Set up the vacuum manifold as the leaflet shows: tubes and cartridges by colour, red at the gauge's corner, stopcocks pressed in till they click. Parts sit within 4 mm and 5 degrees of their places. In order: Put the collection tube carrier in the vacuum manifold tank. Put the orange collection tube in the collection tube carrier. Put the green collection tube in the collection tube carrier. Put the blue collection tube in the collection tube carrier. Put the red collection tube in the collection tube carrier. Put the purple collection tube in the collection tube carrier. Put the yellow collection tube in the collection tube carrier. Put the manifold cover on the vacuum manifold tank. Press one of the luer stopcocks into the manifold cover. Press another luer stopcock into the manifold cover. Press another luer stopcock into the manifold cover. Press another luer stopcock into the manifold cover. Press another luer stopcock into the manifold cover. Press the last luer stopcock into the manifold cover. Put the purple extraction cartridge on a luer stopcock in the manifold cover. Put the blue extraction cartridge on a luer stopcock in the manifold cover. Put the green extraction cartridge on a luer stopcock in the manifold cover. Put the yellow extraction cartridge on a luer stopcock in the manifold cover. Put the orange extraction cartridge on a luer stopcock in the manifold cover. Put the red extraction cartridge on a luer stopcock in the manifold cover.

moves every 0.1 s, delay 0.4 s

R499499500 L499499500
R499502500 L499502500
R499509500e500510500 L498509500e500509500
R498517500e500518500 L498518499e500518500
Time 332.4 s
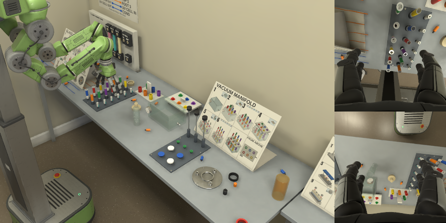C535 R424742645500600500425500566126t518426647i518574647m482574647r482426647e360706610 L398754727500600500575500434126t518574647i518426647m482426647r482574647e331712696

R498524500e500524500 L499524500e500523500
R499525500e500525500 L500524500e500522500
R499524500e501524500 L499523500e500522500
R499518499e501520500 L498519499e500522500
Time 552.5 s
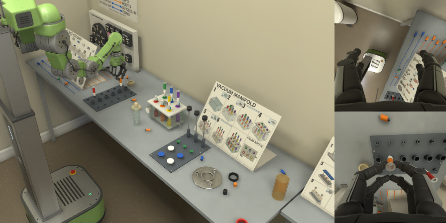C535 R427769724500600501424501434010t519488646i518514646m482505644r482493644e395718654 L244730789500600499554500584126t518574647i518426647m482426647r482574647e285691729

R536483459
R536483459
R536482459
R536482459499501500500t500507497i500489496m500495498r500505498
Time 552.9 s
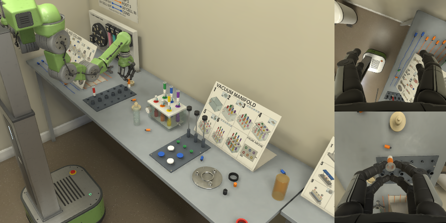C535 R442761707500600501424501434010t519488646i518514646m482505644r482493644e399717645 L244730789500600499554500584126t518574647i518426647m482426647r482574647e285691729

R536482459t500508497i500487495m500493497r500507497
R535482460t500505498i500491497m500497499r500503499
R536482459t500504499i500494498m500500501r500501500
R536483459m500499500
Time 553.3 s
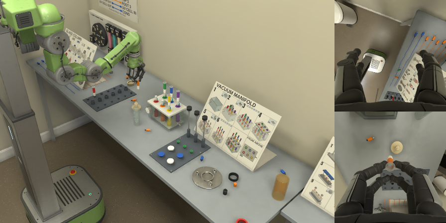C535 R457754691500600501424500434010t519488646i518514646m482505644r482493644e404713639 L244730789500600499554500584126t518574647i518426647m482426647r482574647e285691729

R536485459m500499500r500501500e519480488 Le500501500
R536487459t500505498m500498499r500501499e520480488 Le500502500
R533493463
R526503469t500506497i500492497m500497498r500503498
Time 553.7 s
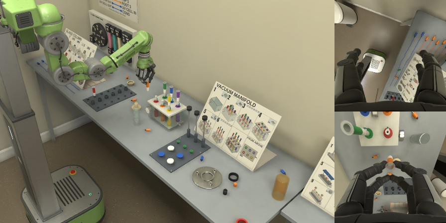C535 R473746674500600500424500435010t519487647i518514646m482506645r482493645e411707634 L244730789500600499554500584126t518574647i518426647m482426647r482574647e285692729

R517509480t500505498i500493498m500498499r500502499
R508512490i500494498m500499500r500501500
R501510497
R499505499t500504499
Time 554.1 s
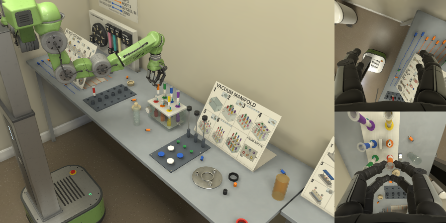C535 R490742656500600500424500435010t519487647i518514647m482506645r482492645e422699628 L244730789500600499554500584126t518574647i518426647m482426647r482574647e285692729

Rm500499499
hold
hold
hold
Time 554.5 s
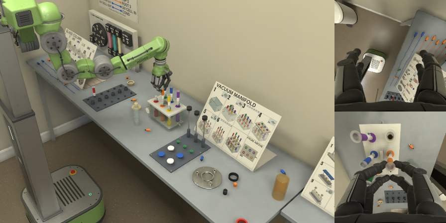C535 R493746653500600500424500435011t519487646i518514647m482506645r482492645e422701627 L245730789500600499554500584126t518574647i518426647m482426647r482574647e285692729

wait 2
R499502499
R499505499
R499507499
R500507499
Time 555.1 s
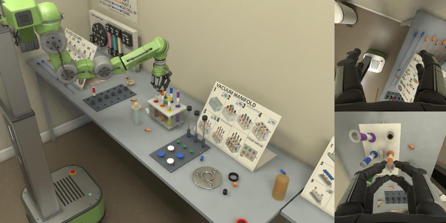C535 R493746653500600500424500435011t519487647i518514647m482506645r482492645e422701627 L244730789500600499554500584126t518574647i518426647m482426647r482574647e285692729

hold
hold
hold
hold
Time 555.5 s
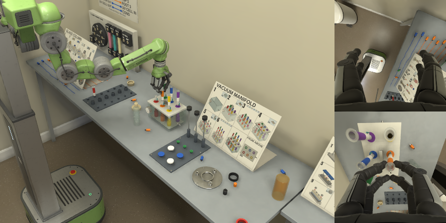C535 R493749653500600500424500435011t519487647i518514647m482506645r482492645e422703627 L244730789500600499554500584126t518574647i518426647m482426647r482574647e285692729

Rt500502499i500497499r500501500
Rt500501500i500499500m500499500r500501500
Rt500499500i500501500m500501500r500499500
Rt500498500i500502500m500502500r500498500
Rt500497500i500502500m500503500r500497500
Rt500497500i500503500m500504500r500496500
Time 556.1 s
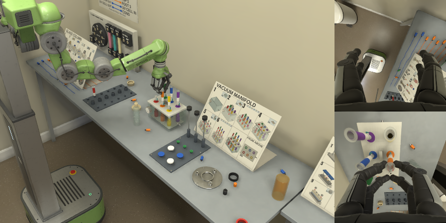C535 R493749653500600500424500435012t519487647i518515647m482506645r482492645e422703627 L244730789500600499554500584126t518574647i518426647m482426647r482574647e285692729

Rt500494500i500506500m500510501r500491501
Ri500504500m500510502r500491501
Rm500509502
hold
Rm500503500r500498500
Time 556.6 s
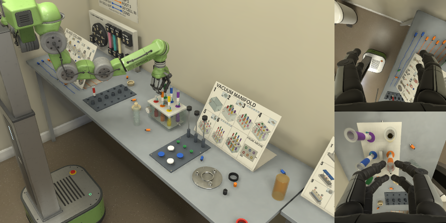C535 R493749653500600500424500435018t519483647i518517647m482509645r482489645e422703627 L244730789500600499554500584126t518574647i518426647m482426647r482574647e285692729

hold
R499495499
R499485499
R493476502
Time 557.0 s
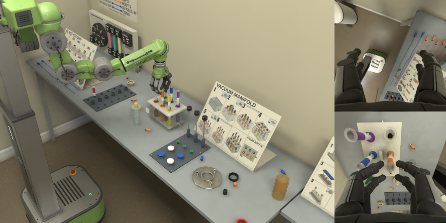C535 R493749653500600500424500435025t519479647i518520647m482519647r482480646e422703627 L244730789500600499554500584126t518574647i518426647m482426647r482574647e285692729

R482470509
R469478517
R458493523
R453508526
R452514527
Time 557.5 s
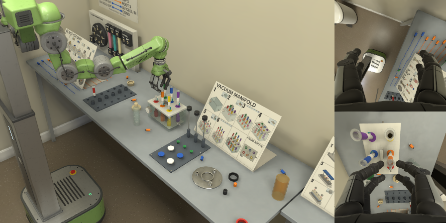C535 R492744654500600500424500435025t519479647i518520647m482520646r482480646e422700628 L245730789500600499554500584126t518574647i518426647m482426647r482574647e285692729

R452516527
R452516527
R453516527
R453516527
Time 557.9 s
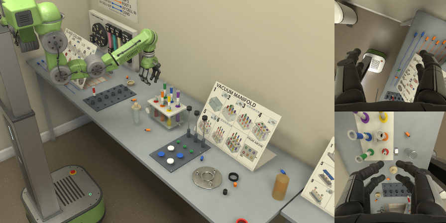C535 R476740663501600500424501435025t519479647i518520647m482520646r482480646e411701629 L244730789500600499554500584126t518574647i518426647m482426647r482574647e285692729

R452516526
R452516526
R453516526501499501500
R453516526
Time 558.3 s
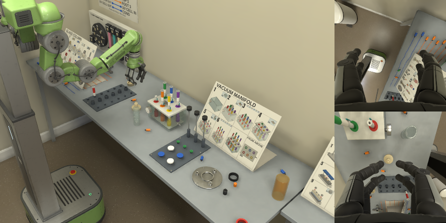C535 R453747676501600500424500435025t519479647i518520647m482520646r482480646e396710629 L244730789500600499554500584126t518574647i518426647m482426647r482574647e285692729

R453516526
R453515527
R453515527
R453515527
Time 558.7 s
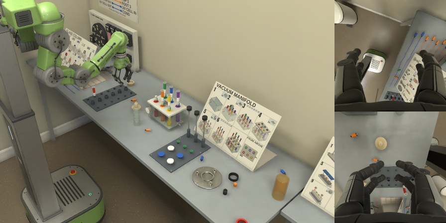C535 R433754688501600500424500435025t519479647i518520647m482520646r482480646e388716629 L244730789500600499554500584126t518574647i518426647m482426647r482574647e285692729

R453516527
R453515527
R454516526
R455519525
